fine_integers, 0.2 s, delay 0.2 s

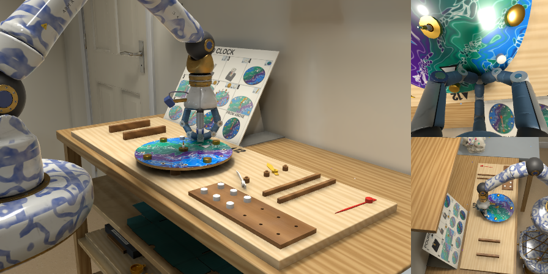R 556 71 42, 0 0 -100, 61 80 0, 9, tips 0 -12 131, 10 6 131, -11 6 131. Base. Camera -52 -783 355, 57 78 -28, 81 -59 -1
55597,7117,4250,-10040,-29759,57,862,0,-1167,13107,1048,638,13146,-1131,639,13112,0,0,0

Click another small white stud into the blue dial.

55587,7123,3925,-10022,-29715,89,0,0,251,12015,-946,-497,11305,877,-476,11363,-1,12,1
